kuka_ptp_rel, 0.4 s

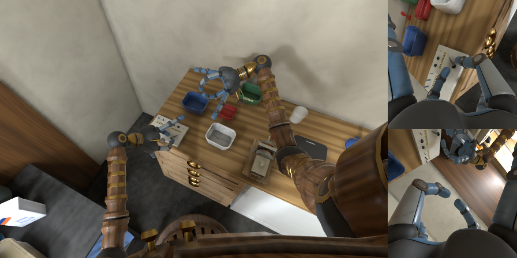R joints 48 30 -43 85 90 -100 -76, 672 -179 259, -2 93 -37, -1 37 93, 20, tips 0 -20 163, 146 0 157, 0 20 163, -146 0 158. L joints -9 -3 4 104 44 -78 25, 585 2 59, 27 -70 -66, -94 -35 -1, 24, tips 0 22 178, 146 0 158, 0 -21 179, -146 0 158. Torso joints 580. Base. Head -13 58. Camera 103 -17 911, 51 -11 -85, -22 -98 0

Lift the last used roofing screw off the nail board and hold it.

R: PTP_REL {A1 -0.12, A2 -0.10, A3 -0.03, A4 0.15, A5 -0.08, A6 0.14, A7 0.12}
R: GRIP(20.4)
L: PTP_REL {A1 0.13, A2 -0.01, A3 0.13, A4 -0.02, A5 0.09, A6 -0.15, A7 -0.20}
L: GRIP(23.5)
